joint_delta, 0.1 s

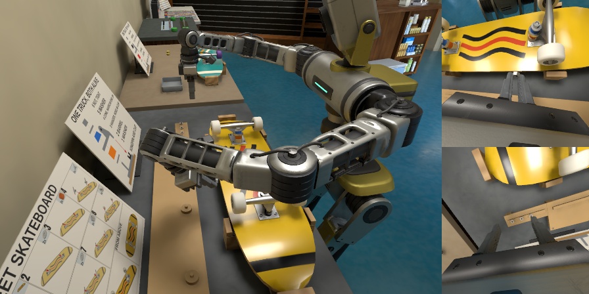R joints 87 62 -72 91 89 -105 -146, 460 -360 203, 0 0 -100, 9 100 0, 64. L joints 86 25 -88 62 -59 108 27, 447 126 149, -59 -24 -77, 13 92 -38, 12. Torso joints 408. Base. Camera 511 703 645, -13 -82 -56, -99 16 -1

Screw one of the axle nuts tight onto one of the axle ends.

R497501499501498504500500 L544517399470545553514488 T503 B500500500
